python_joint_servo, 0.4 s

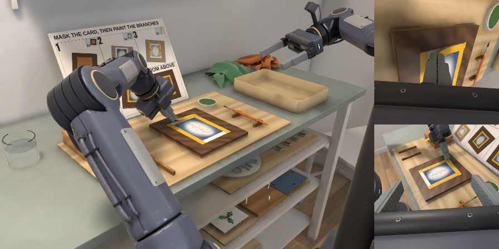R joints 16 28 -5 54 49 104 84, 529 -259 222, 11 91 -41, 99 -12 0, 110. L joints 4 43 31 69 -10 56 -143, 609 21 52, 20 -58 -79, 25 -75 62, 0. Torso joints 344. Base. Camera -265 373 506, 81 -37 -45, -41 -91 3
right.servo_j([0.280, 0.486, -0.092, 0.947, 0.856, 1.808, 1.474])
right.gripper.move(0.110)
left.servo_j([0.077, 0.757, 0.533, 1.202, -0.170, 0.976, -2.500])
left.gripper.move(0.000)
torso.move(0.344)
base.move(0.000, 0.000, 0.000)

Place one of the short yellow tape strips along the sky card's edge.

left.servo_j([0.084, 0.762, 0.532, 1.214, -0.171, 0.964, -2.506])
